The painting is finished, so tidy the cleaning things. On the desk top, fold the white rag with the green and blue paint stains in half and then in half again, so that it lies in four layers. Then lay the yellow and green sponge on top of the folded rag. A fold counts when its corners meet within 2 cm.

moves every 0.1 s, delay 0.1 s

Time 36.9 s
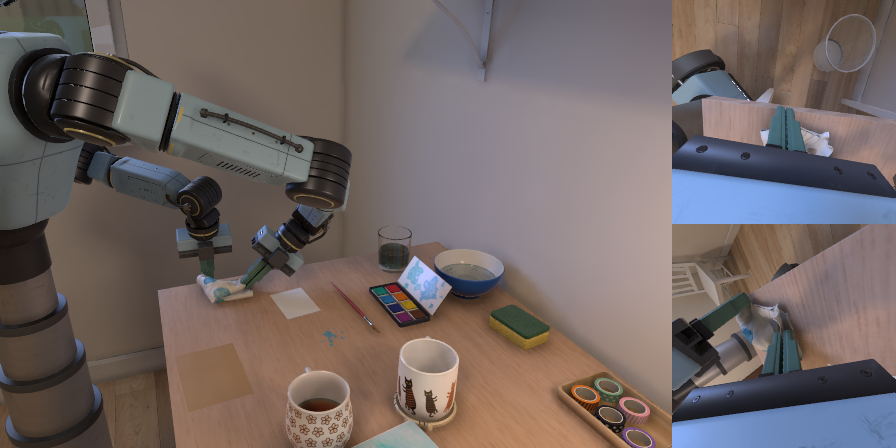C522 R454634493429570487569572512002e497555438 L432637500494598521596500527001e365569511

L501495500499500495500
L503492499499500492500
L505489499499500490500
L504490499498501491500
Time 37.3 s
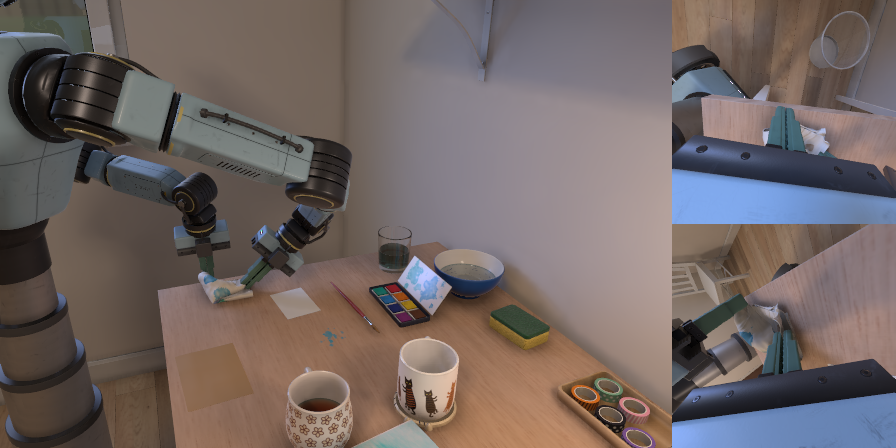C522 R454634493429570487569572512002e497555438 L432635500501598520596494527001e362569513

L502494500499500494500
L501497500500500497500
hold
hold
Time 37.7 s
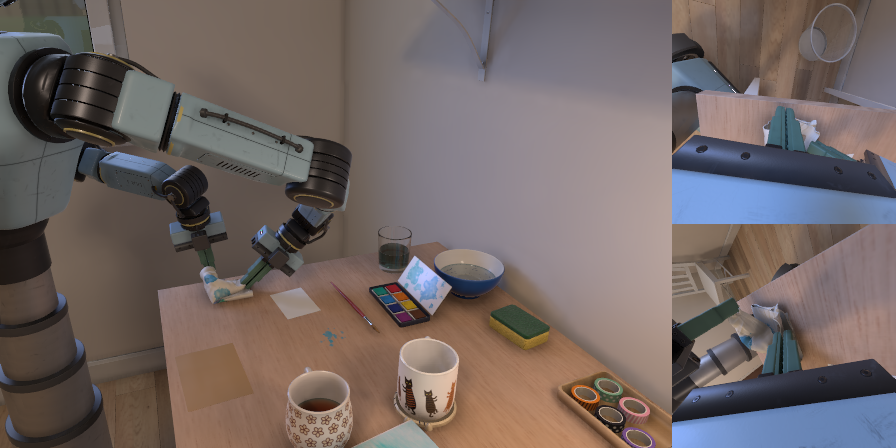C522 R454634493429570487569572512002e497555438 L433631500510598519595485527001e358569516

hold
L504497500500502496500
L508493501501505491500
L512488502503508486500
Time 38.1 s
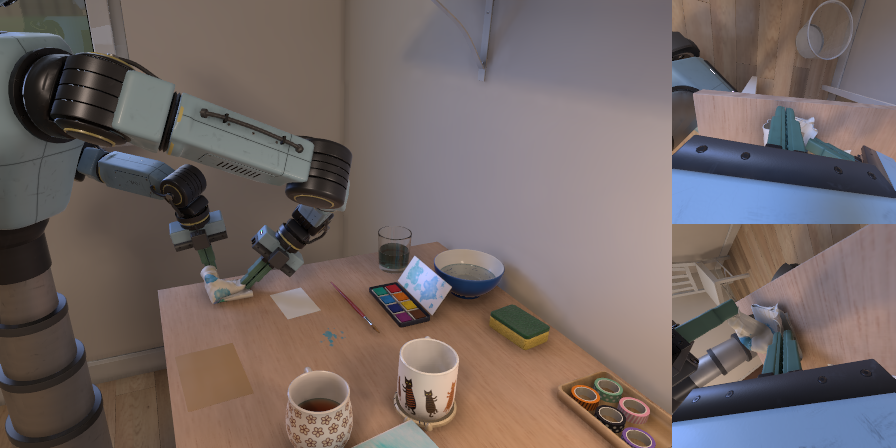C522 R454634493429570487569572512002e497555438 L435630500515597519595481525001e358569516

L515485502503510482500
L518488502503511481500
L519494502504511482500
L520503502504509485500
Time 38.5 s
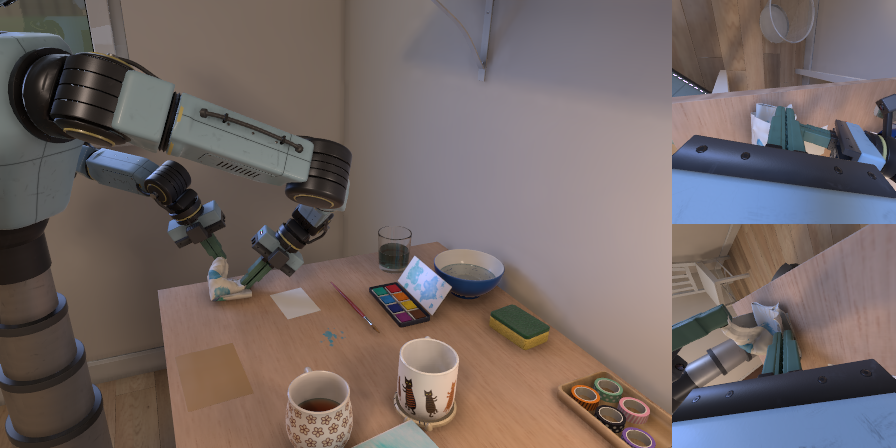C522 R454634493429570487569572512002e497555438 L441625500542589519589456509001e351569521

L520510502504507488500
L517515502503506490500
L513516501503505492500
L509513501502503495500
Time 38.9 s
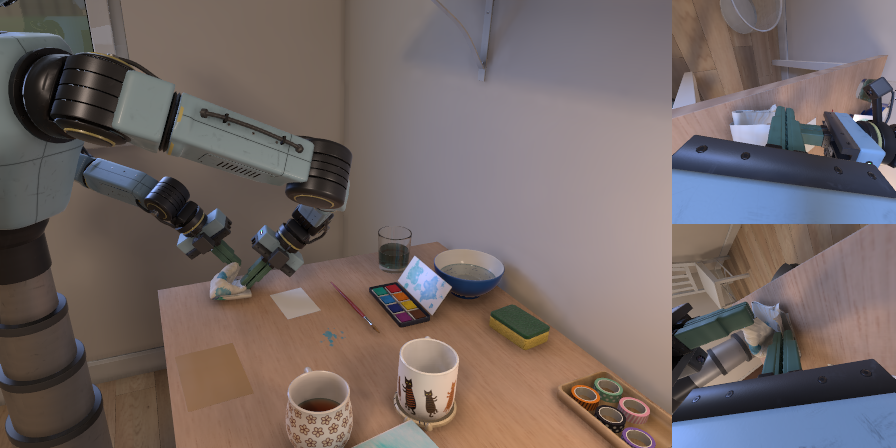C522 R454634493429570487569572512002e497555438 L449630501558579518581441498001e349572520

L506509500501502497500
hold
L500502501500500499500
hold
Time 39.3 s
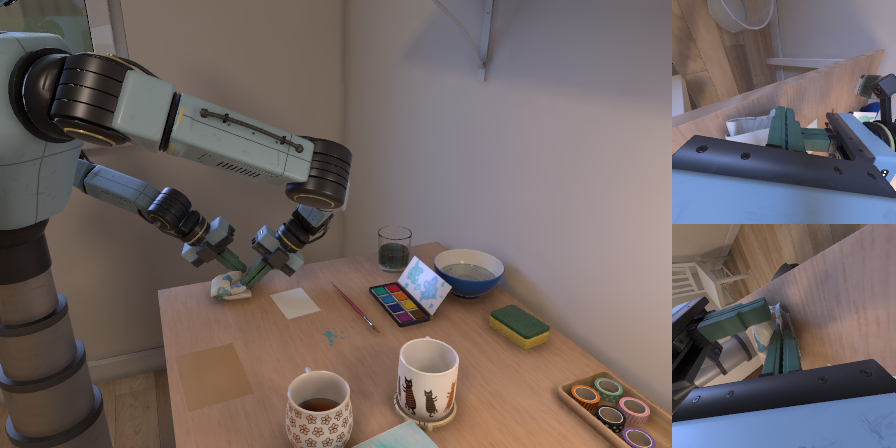C522 R454634493429570487569572512002e497555438 L452633501562577517578438495001e349574518

L500500500
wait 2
R501500500
R501499501500500500509
R502498501
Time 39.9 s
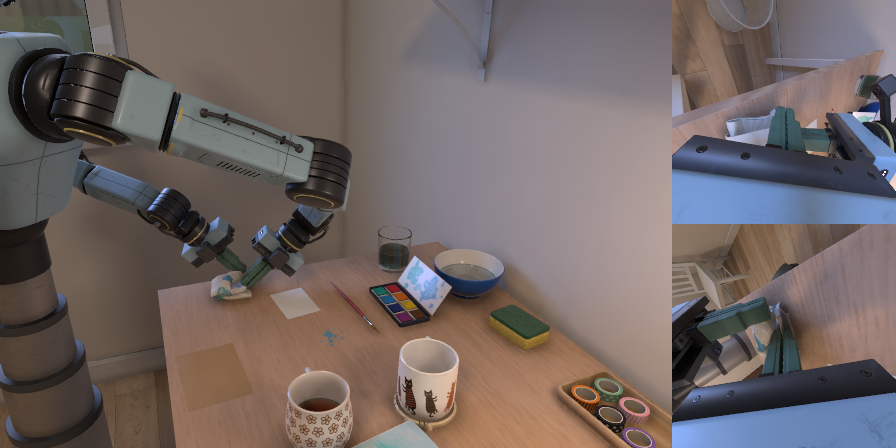C522 R454634493429570487569572512002e497555438 L451633502562576517578438495001e349574518

R503497501500500500516
R507495502
R512491504500500499528
R519487509501500496500
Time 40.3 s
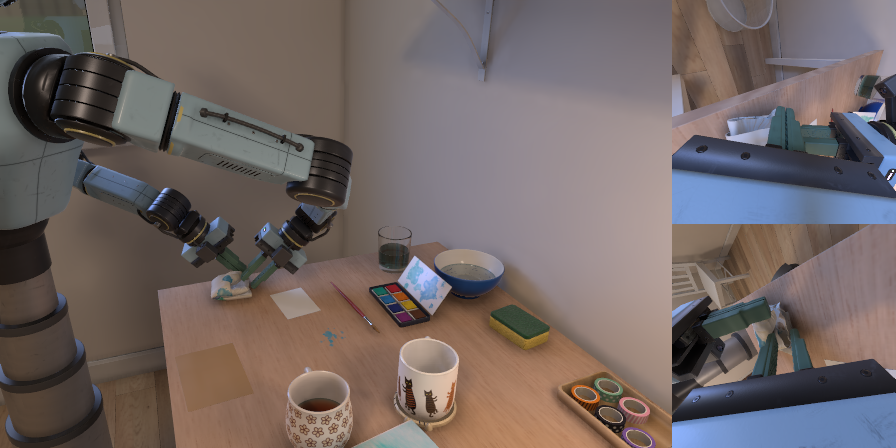C522 R457632494430570487569571512033e498554438 L452633502562576517578438495001e349574518

R524486512501500492537
R522489512502500490500
R516492510502500491500
R508496506501500495500
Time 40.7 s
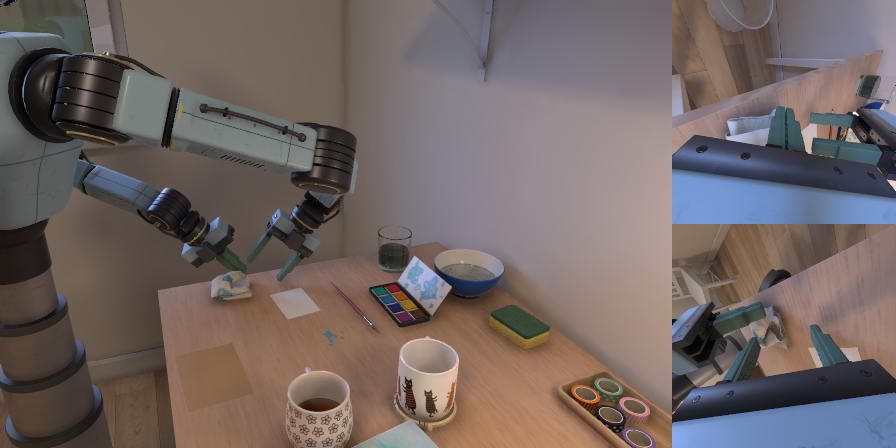C522 R465627498438578489576563514070e499550439 L451633502562576517578438495001e349574518

R502499502500500498500
hold
hold
L500499501496499500500
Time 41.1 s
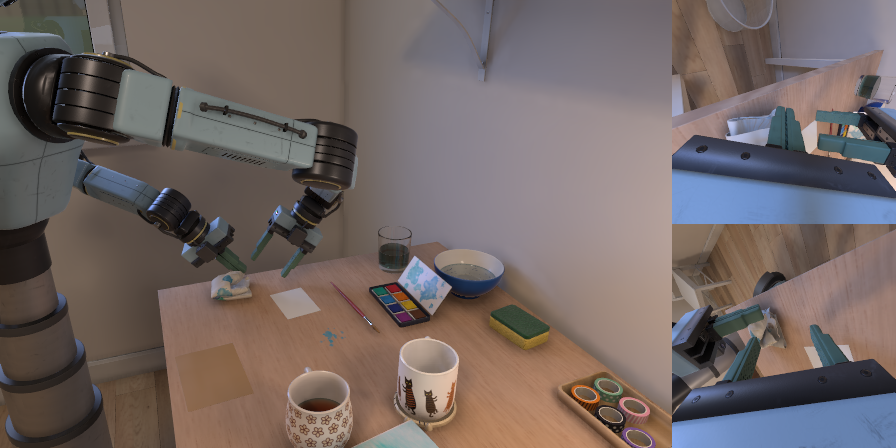C522 R467627499441580489579560514070e499549439 L451633502562576517578438495001e349574518

L501499501490498499500
L501498502484496498500
L501497502480494498500
L501497503478494498500
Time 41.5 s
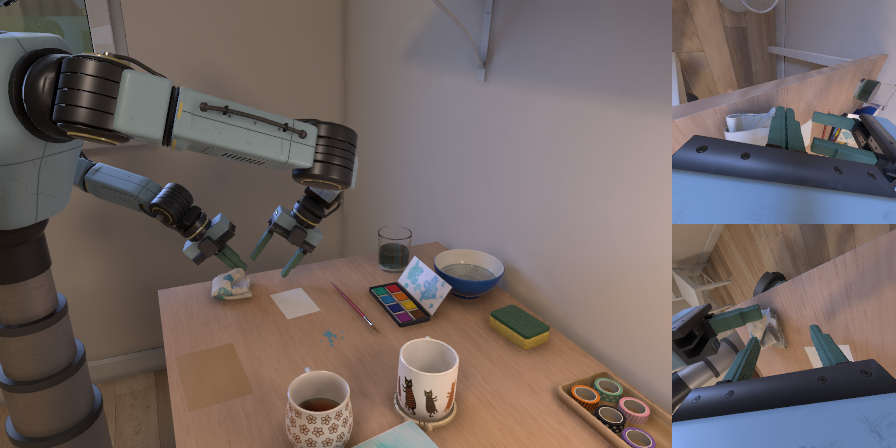C522 R467627499440580489578560514070e499549439 L452632502563578504577437514001e347574519

L501498503478494498500
L502500502481494498500
L502504500485495499500
L501506499491496499500
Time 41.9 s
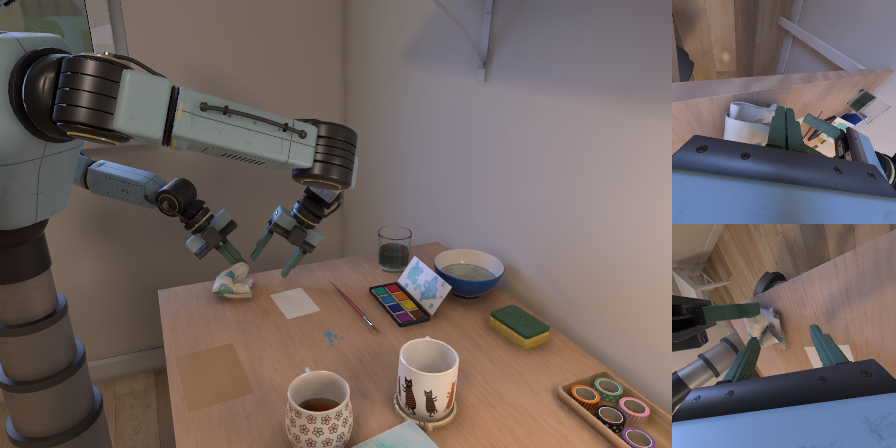C522 R467627499440580489578560514070e499549439 L453632503565576489574442535001e345573520

L501505498495497499500
L500504499498498500500
hold
hold
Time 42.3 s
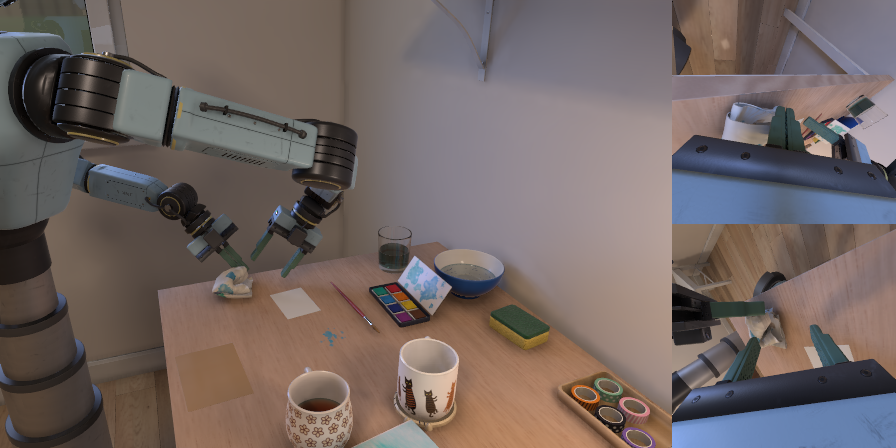C522 R467627499440580489578560514070e499549439 L453634502565574486572445542001e345575519

hold
L500500498504499503500
L501500497509498506500
L502500495515497509500
L501500495519496511510
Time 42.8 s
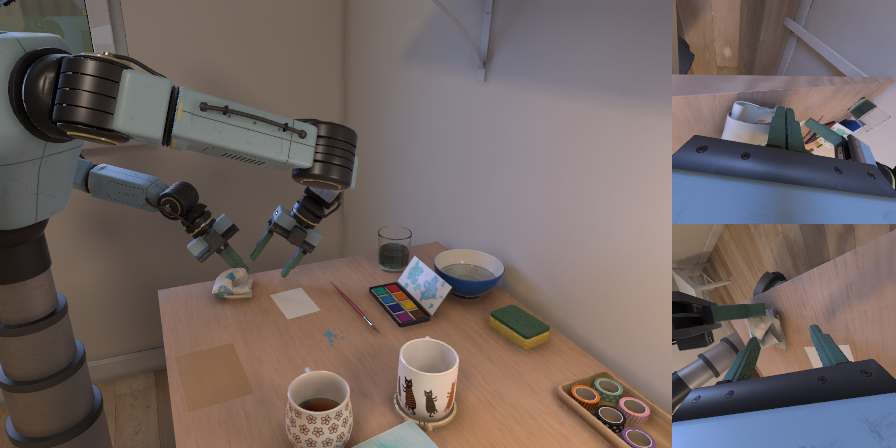C522 R467627499440580489578560514070e499549439 L453634502561579495574445538001e349575517

L501498497517496510506
L501498498513497508503
L500499500507498504500
L499499502502500502510
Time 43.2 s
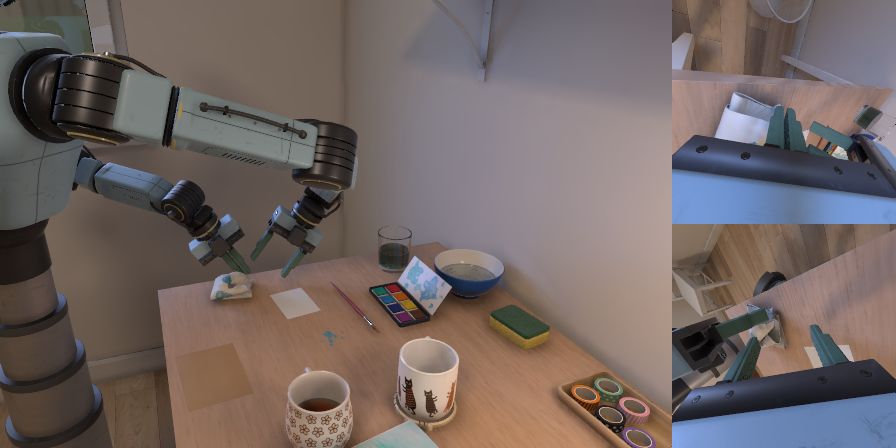C522 R467627499440580489578560514070e499549439 L453634500550585515579447530007e355574514

L497497508499500501500
L496495513498501502513
L491491518495503504500
L487486521493504506527e490488517
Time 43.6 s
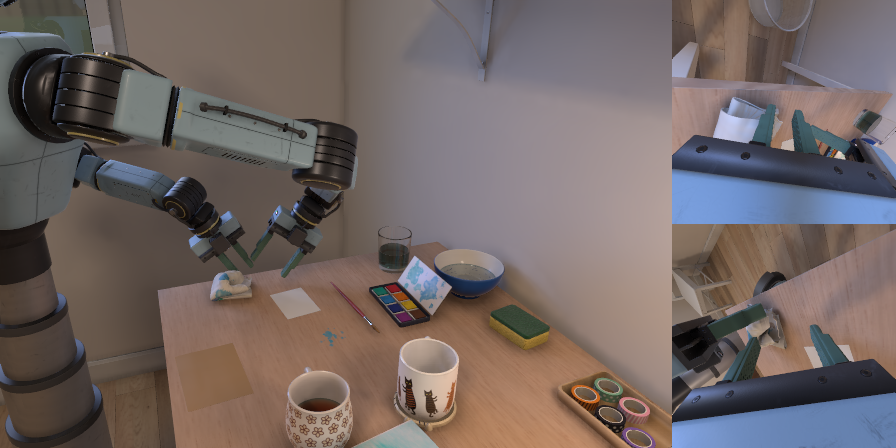C522 R467627499440580489578560514070e499549439 L452633503548586515581450530030e355572516

L481481522491506509500
L477478520490507510525
L480479517491506508500
L485485511493505506500
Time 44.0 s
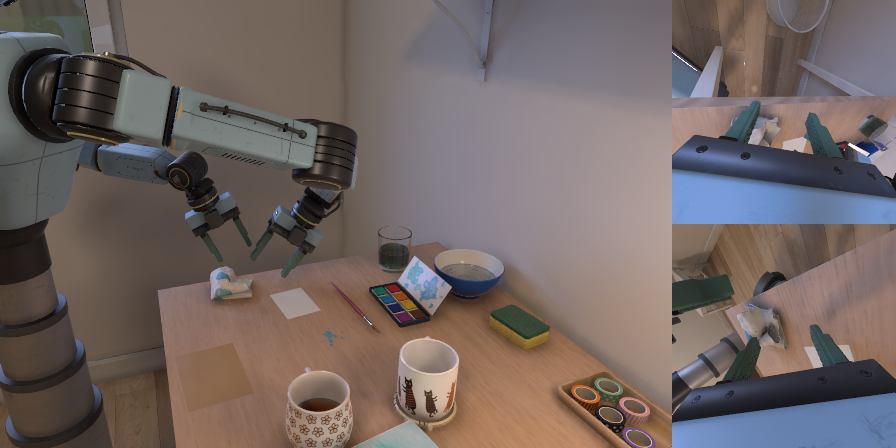C522 R467627499440580489578561514070e499549439 L445625512538592501589463528070e350565524

L492492505
L497498502499501502500
hold
hold
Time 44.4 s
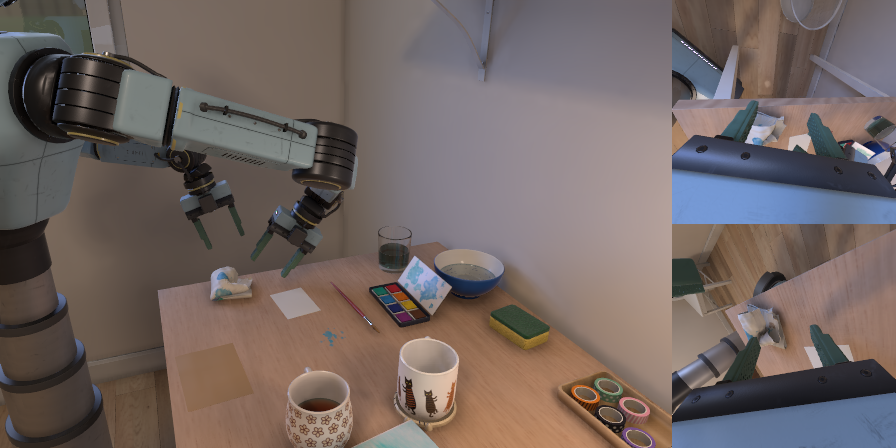C522 R467627499440580489578560514070e499549439 L440621515532594493592471526070e348562528

R494499499500500502487 L497500497503506500497
R486497498499500503461 L494499494506512501489
R476495496499500505500 L490499490509519502500
R470493496499500507460e500500499 L487498487511525502492
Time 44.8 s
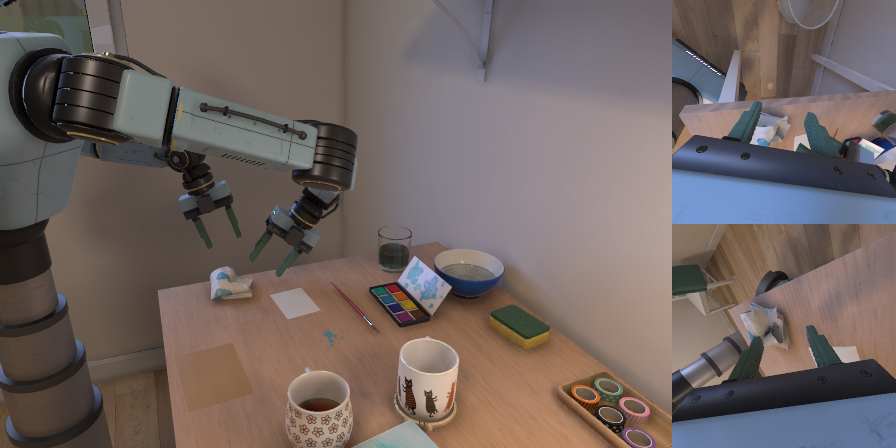C522 R464626498439578489577562513053e499549439 L439620514531595494594470516059e348561528

R468493495499500507469 L486498485512528503500
R467493495499500507476 L486499485512528503489
R469496495499500506500 L487500484512528502500
R472500494499500505500 L488501484512528502488
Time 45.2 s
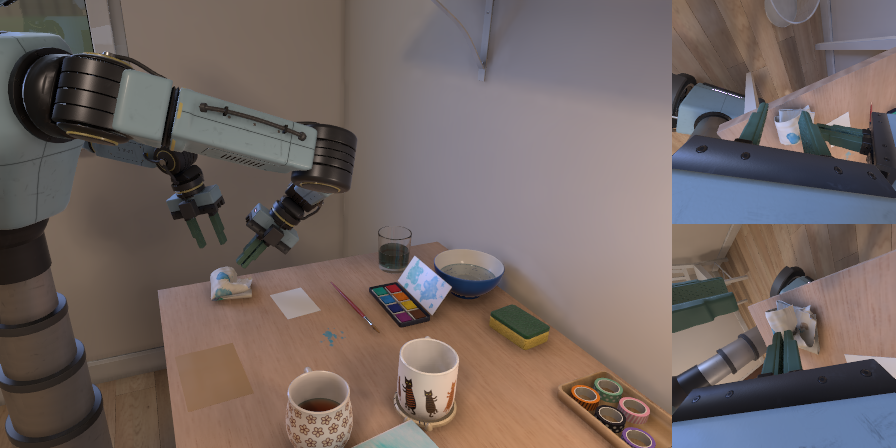C522 R449623496430571488570571513000e499551438 L432620507527596501591475468040e347556531

R475503495499501505500 L490503484512528502500
R480505495499501504500 L492504483512528502500
R490509497500500502500 L495504482509527503500
R498513499 L498505482507526504500
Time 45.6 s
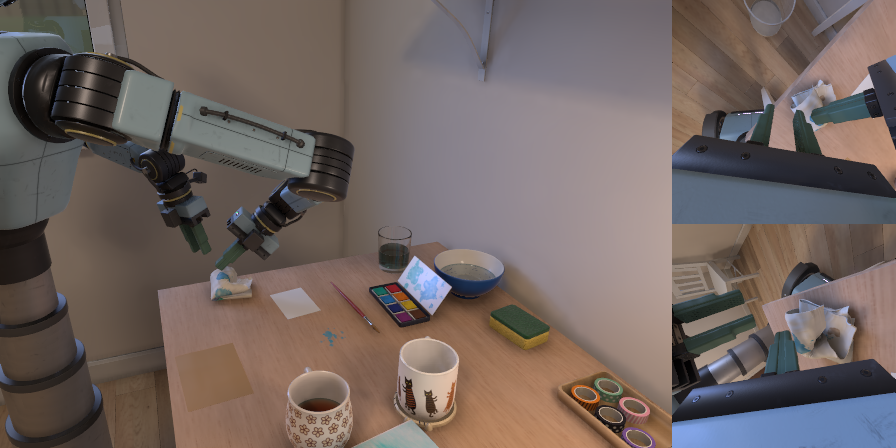C522 R439624494426566487566575511000e498553438 L428621501526596506573485434028e349553532

R503514499 L502506484506525504500
R506513500 L505507487505524504500e515498493
R507512500 L507507489504522505500
R507511500 L507508489504521505500
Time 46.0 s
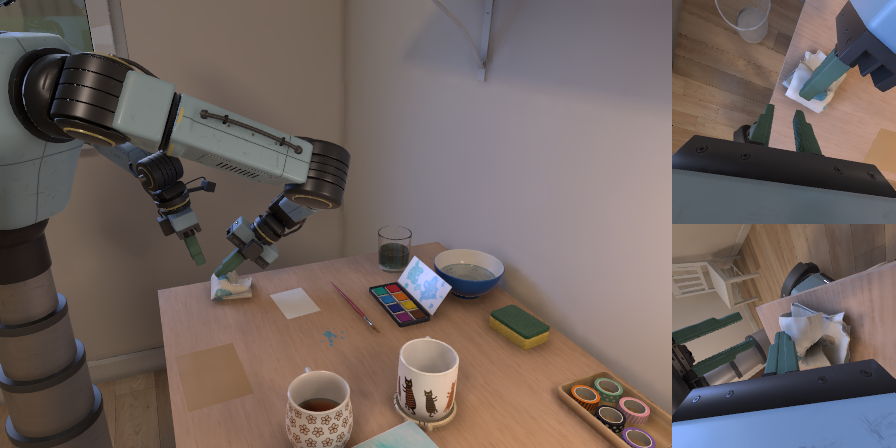C522 R440630494426566487565575511000e496556439 L429623494523597506543496410028e355551530

R506509500 L507506491503517503500
R504506500 L505504494502512502500
R502503500 L502502498501506501500
hold
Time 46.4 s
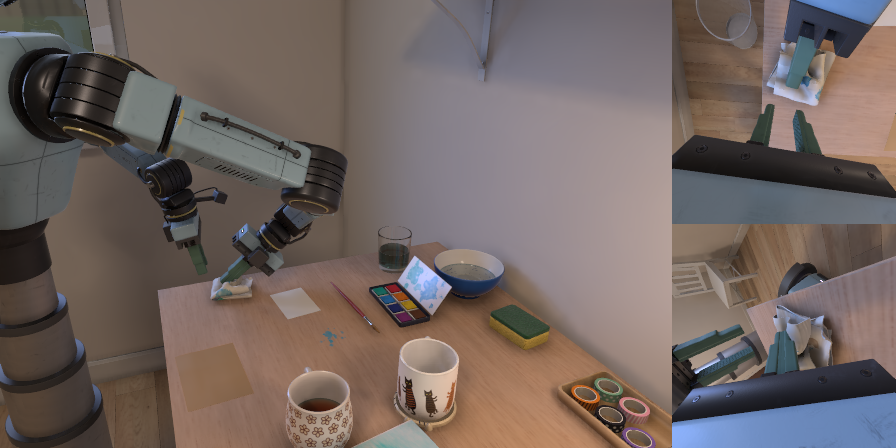C522 R442634494426566487565575512000e495558439 L431626491519598506519502402028e361550527

L500500500500500500500
hold
L501501500
R501500500 L503505501500500501500
R502500500 L505511501499501502500
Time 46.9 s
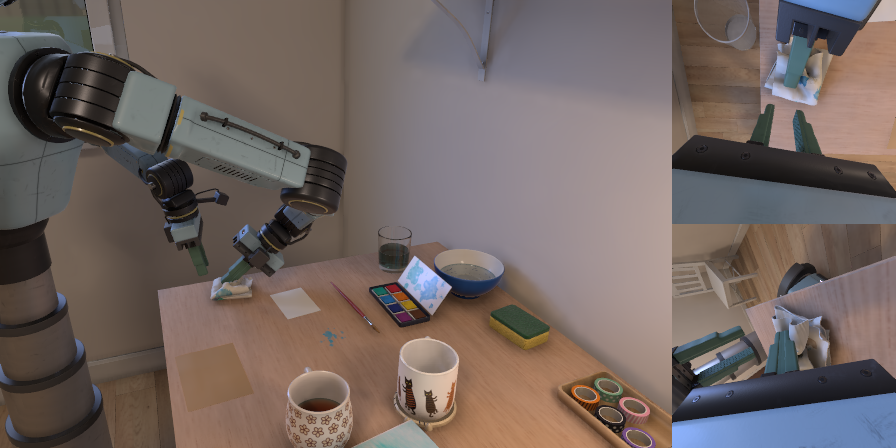C522 R443634494426566487565575512000e495558439 L432627490519598505517502402028e361550526

R504501500 L508516500499501503500
R504501500 L509519500499501504500
Re501497502 L507519500499501503500
R501501499 L504516501500501502500
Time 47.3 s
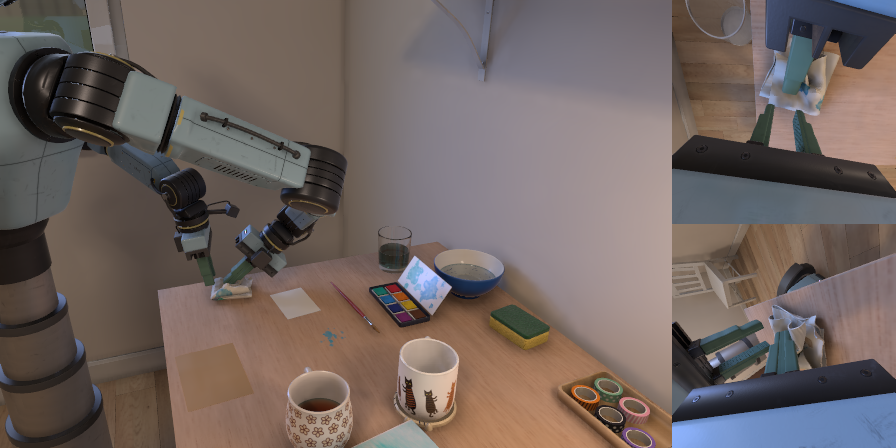C522 R444634494426566487565575512000e495558439 L435634491514599504516501401028e365553522

L502512501
L501508500
L500504500
hold
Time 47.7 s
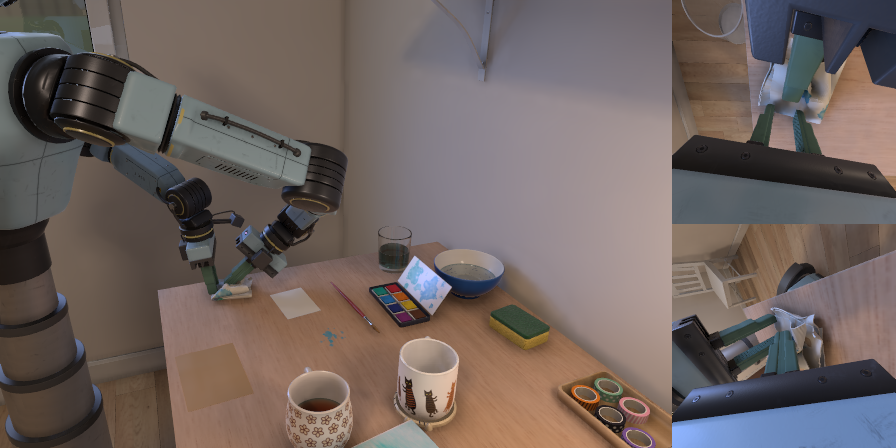C522 R444634494426566487565575512000e495558440 L436638491513599504515502401027e367556519

hold
R502496501
R504491503500500500510
R508486507500500500507
R511485512499500501517
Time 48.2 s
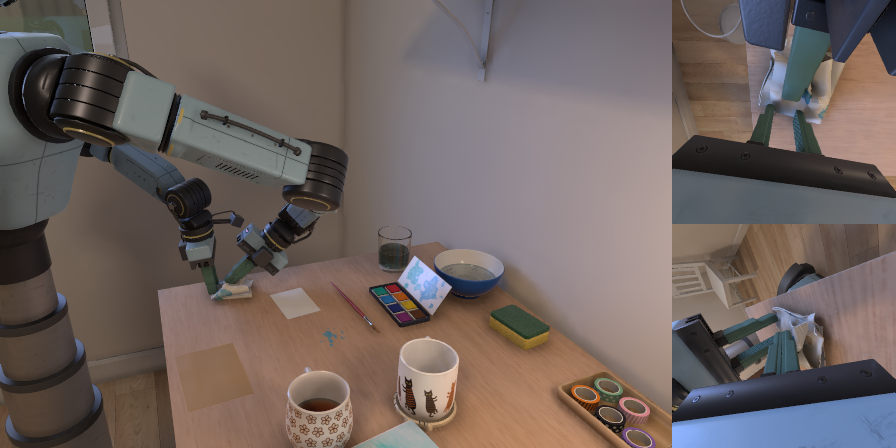C522 R445633494426566487565575512006e496557439 L436638491513599504515502401027e367556519

R515491520499500502500
R517498528500500502530
R519504531499500502500
R518506531499500502513
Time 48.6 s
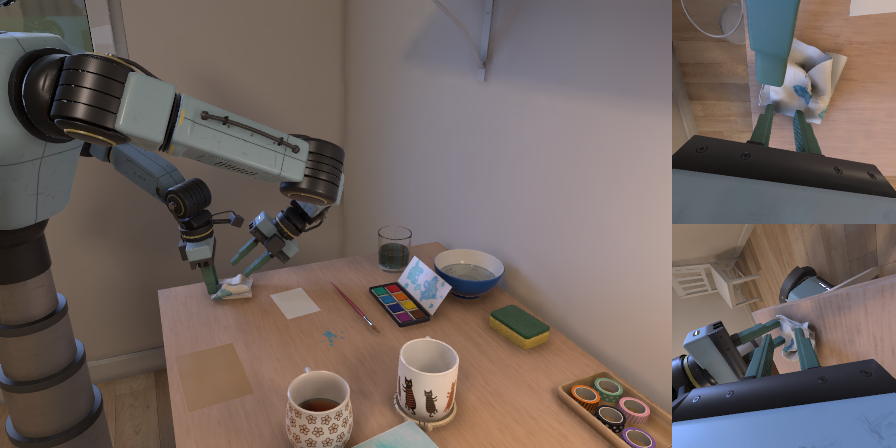C522 R451629502425565487564576511037e493557445 L436638491513599504515502401027e367556519

R513506523500500502500
R509504515500500501500
R505502507
hold
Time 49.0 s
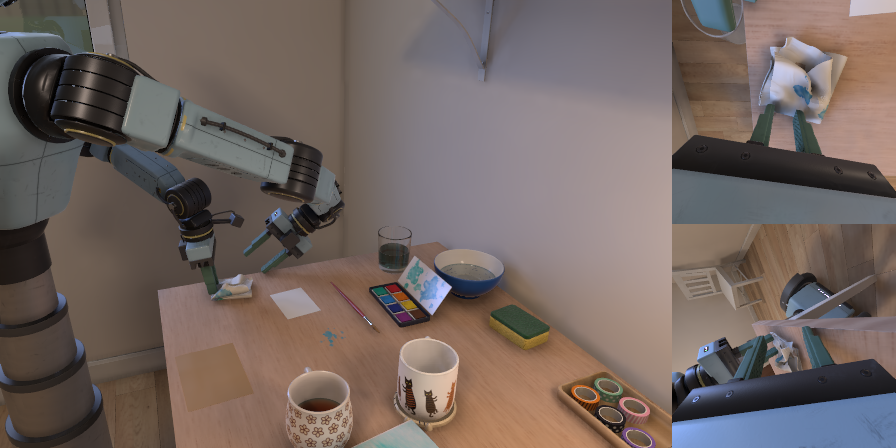C522 R458631513423562486561579511050e483561458 L436638491513599504515502401027e367556519

hold
hold
R498502499501500496489
R495503498502500492472e513490492
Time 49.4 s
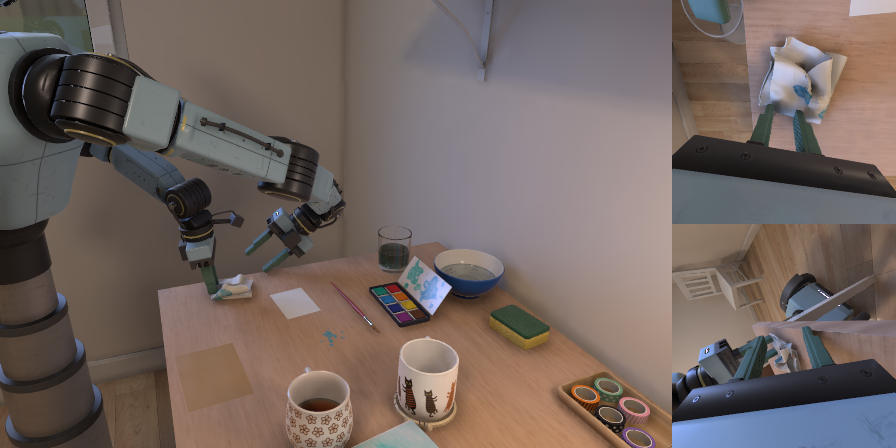C522 R457631513424564487563577511045e484560457 L436638491513599504515502401028e367556519

R493503495502500489500
R492503495502500487478
R491504494503500486500
R491503495503500487492
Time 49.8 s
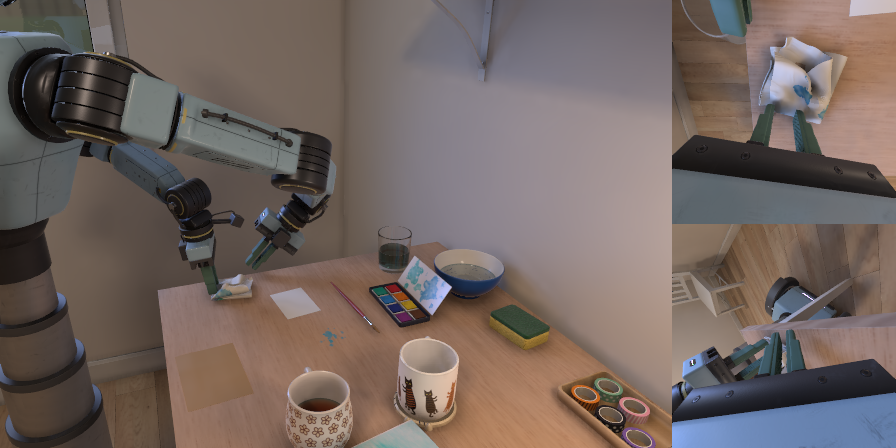C522 R454632511436576488574566513007e489556453 L436638491513599504515502401027e367556519

R493505494502500489500
R496508495502500492500
R498508493501499495500
R501506492
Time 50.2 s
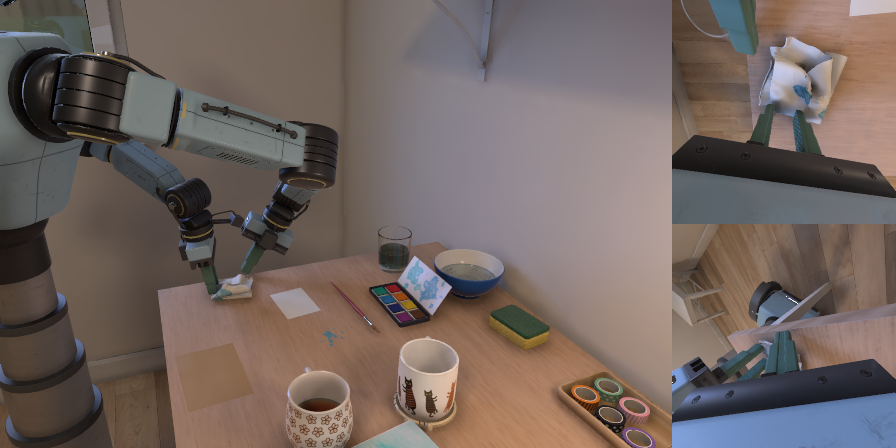C522 R451635509447585491583553514000e493552451 L436638491513599504515502401028e367556519

R503503491
R503501491
R503500492
R503500494 L500500500
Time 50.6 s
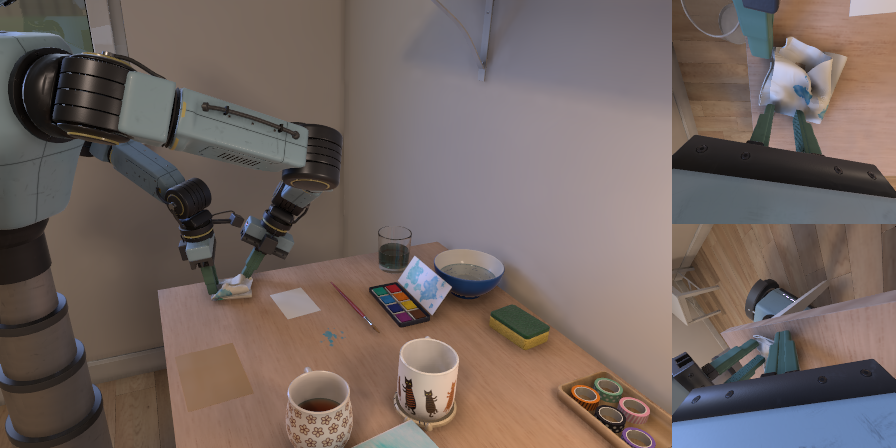C522 R453636505448585491584552515000e494552448 L436638491513599504515502401027e367556519

R502498500 L499496500
R501495506500500500510 L498489500500500500504
R504490511500500501508 L493481502500499499500
R508487511499500503520 L487476504501500498511
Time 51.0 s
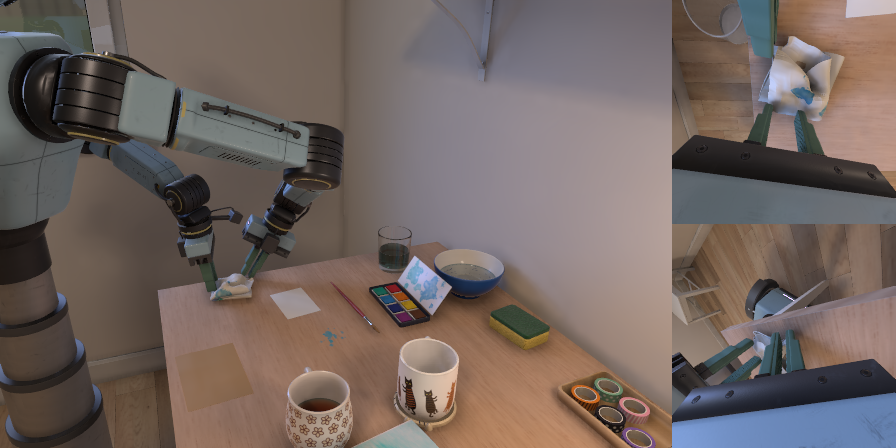C522 R453635506448585491584553515010e495551448 L435635491513599504515502401032e366554520

R515484507499500506500 L477474507
R520483503498501508524 L469474510500500500507
R520486501498501508500 L470478510
R515489501499500507500e500498502 L476484508
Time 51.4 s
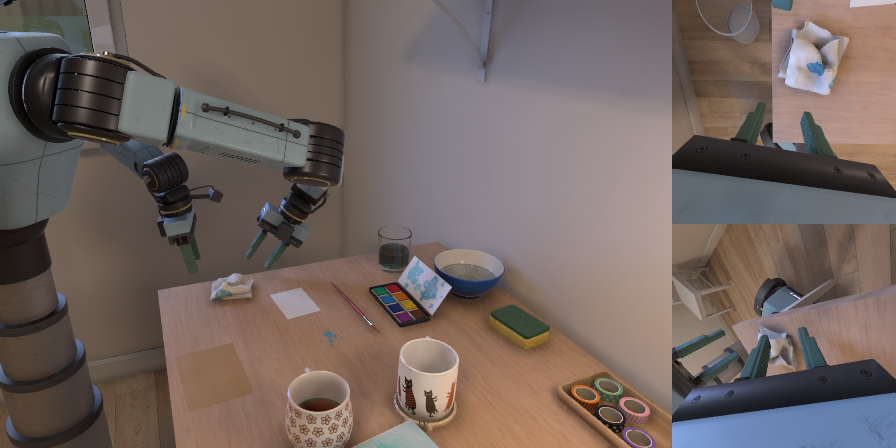C522 R460628508440580489579560513040e495550448 L425624494515599505515502401050e358547529

R508494500 L486491504
R503498500500500501500
hold
hold
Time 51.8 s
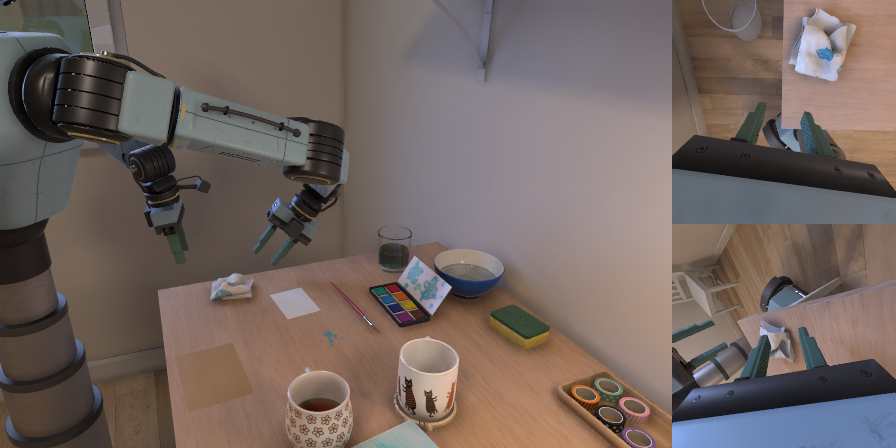C522 R464625508437577489575564513040e495550448 L420621496515599504515502401050e352544534

R507496497500503498511 L496499504500499501506
R516491493501506495538 L491498509499498502521
R530483488503511492500 L484497517498497504500
R541478483505516489539 L478495524498495506520
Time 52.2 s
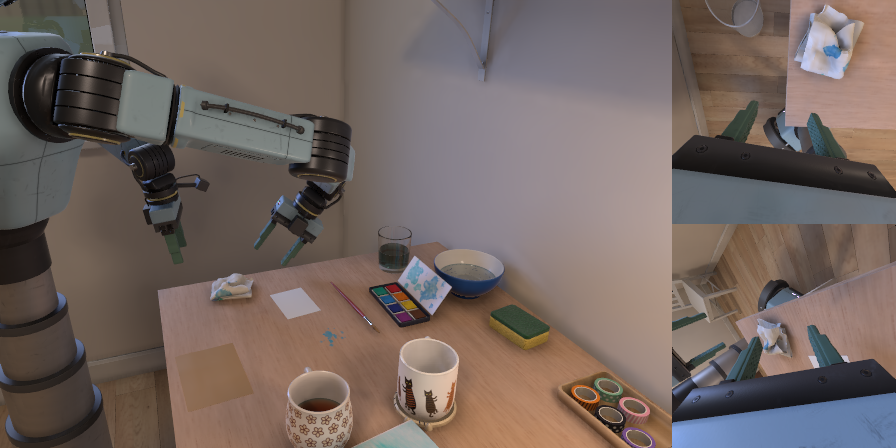C522 R470622505441581496581559507078e500545441 L416620500511599503518501402071e349542536

R549475480505519487500 L472494529497494507500
R551477478505520486518e516472449 L469493530497494507520
R553484478505520485500e510477451 L471493529497494507500
R554491477505520485500e505483455 L475494526497495507507
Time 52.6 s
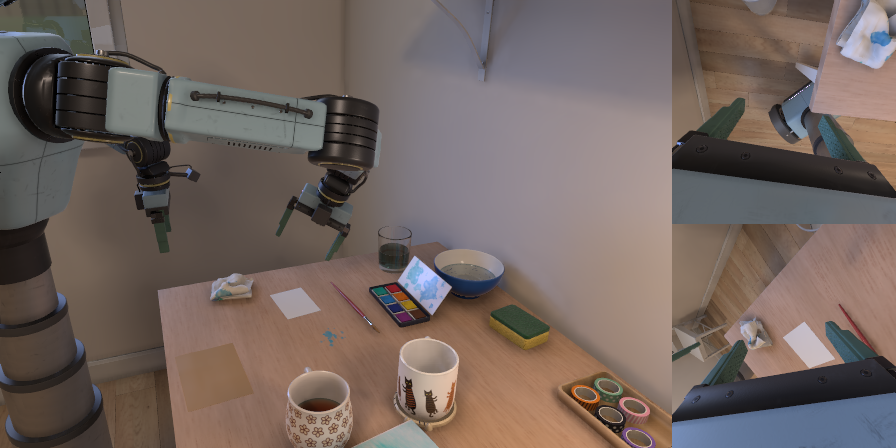C522 R489613497458590515589543488110e506536423 L405617511502600500525500403105e340539539

R555497476505521486500e502487460 L482496519498496505500
R555500476505521486500 L488498512499498503500
R555501475505520485500 L494499505
R556500475505520485500 L498499502
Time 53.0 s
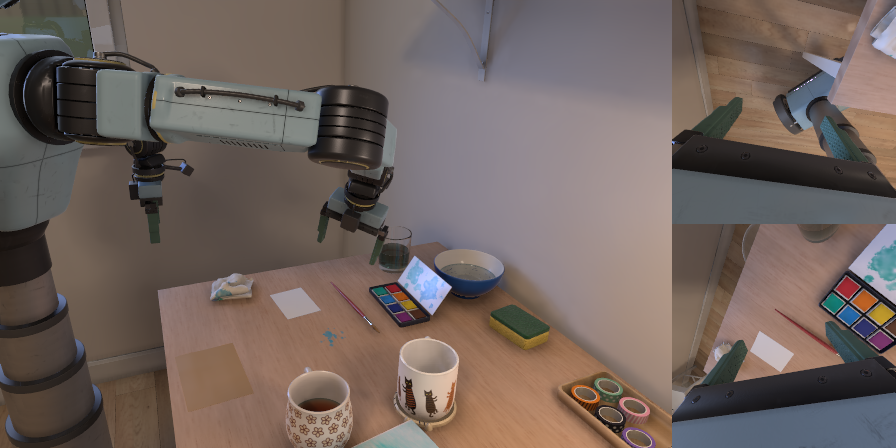C522 R516611485490594532588523459110e507530401 L398616518496600497530499405110e333537542

R556500474505520485500
R556499474505520485500
R555498474505520485500
R556498474505521485500
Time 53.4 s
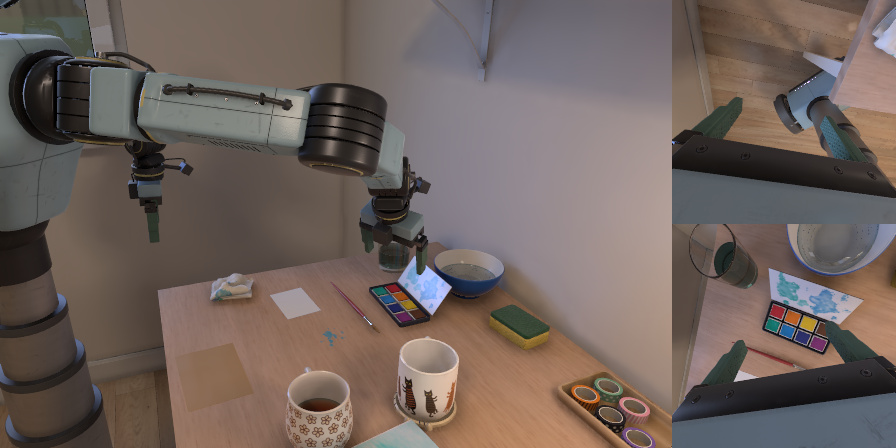C522 R540611474521590537575509435110e505528391 L398616518496600497530499405110e333537542

R556498473506521484500
R555499473505520485500
R553502473504517487500
R549506475503513490500
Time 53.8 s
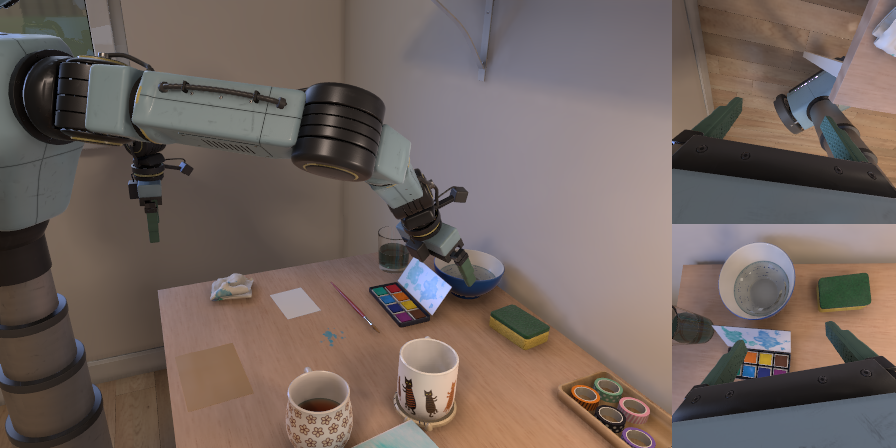C522 R564611462550580533554501416110e504529389 L398616518496600498530499405110e333537542

R544513476502508494500
R540519478501504497500e504508518
R535520481e504510521
R531518484
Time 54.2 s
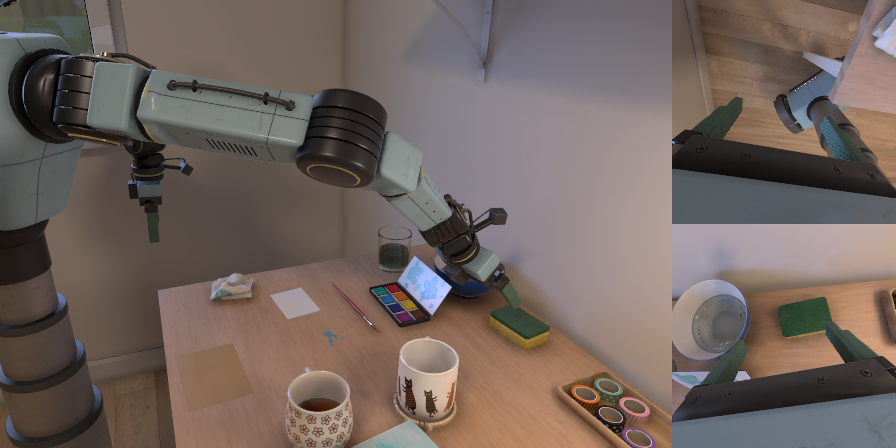C522 R580617453557577531548500412110e505531394 L398616518496600498530499405110e333536542

R524515486
R518510491
R511506495
hold
